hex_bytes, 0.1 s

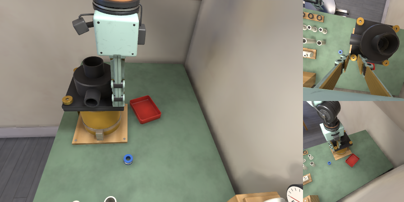R -66 351 376, -3 100 2, -14 -3 99, 35. Camera 581, 7 70 71, 100 -9 0

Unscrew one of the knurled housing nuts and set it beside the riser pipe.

8008047CC7F97F99ECCCC
